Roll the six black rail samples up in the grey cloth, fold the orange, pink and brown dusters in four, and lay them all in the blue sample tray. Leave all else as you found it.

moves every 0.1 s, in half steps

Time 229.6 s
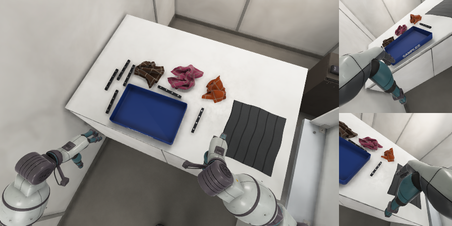C569 R537713284501600500547500588119t521486652i530630654m506630655e605715203 L398715291500600501454501411119t521513652i530370654m506370654e332724190

hold
B500502500
B501506500
B503511500
B505517500
B506523500
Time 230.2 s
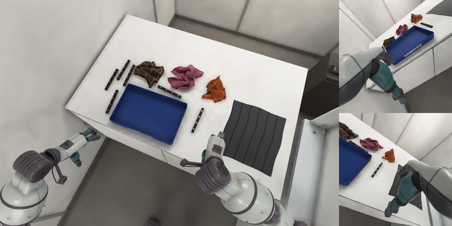C569 R534712286500600500547500588119t521486652i530630654m506630655e602715206 L395715293500600501454501411119t521513652i530370654m506370654e329724193

B507528500
B508531500
B508534500
B509537500
B509539500
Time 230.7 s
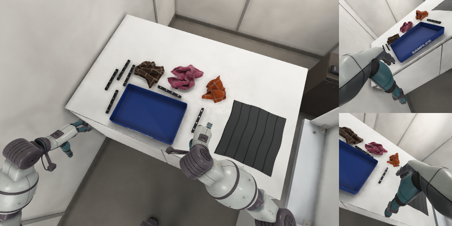C569 R522713298500600500547500588119t521486652i530630654m506630655e590715217 L383715304500600501454501411119t521513652i530370654m506370654e316724204

B510539500
B510538500
B509536500
B508534500
B508531500
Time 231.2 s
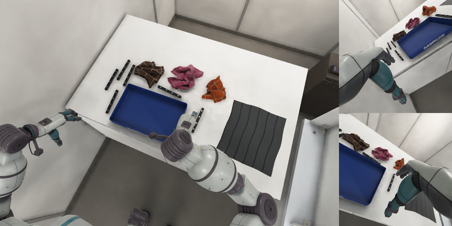C569 R507713311501600500547500588119t521486652i530630654m506630655e575715230 L368715318500600500454501411119t521513652i530370654m506370654e302724217

B507527500
B506522500
B504517499
B503511499
B501506500
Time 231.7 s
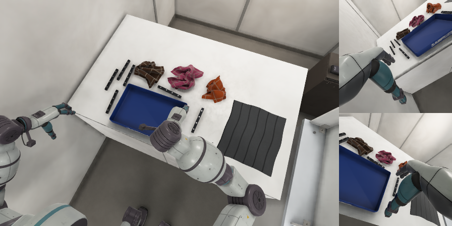C569 R499713318501600500547500588119t521486652i530630654m506630655e567715237 L360716325500600500454501411119t521513652i530370654m506370654e294724224

hold
hold
hold
hold
hold
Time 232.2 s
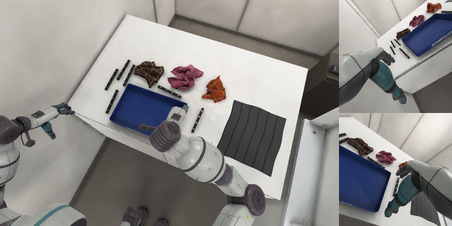C569 R498713318500600500547500588119t521486652i530630654m506630655e567715237 L359715325500600501454501411119t521513652i530370654m506370654e293724224

R506504503500492500500t500501500i500499500m500499500e514492490
R511510506500484500500t500504501i500496501m500496500e530482479
R521518510500474500500t500507501i500493501m500492500e547474464
R526524515500468500500t500510501i500491501m500490500e549482456
R530526516500464502500t500511500i500490500m500489500e544494451
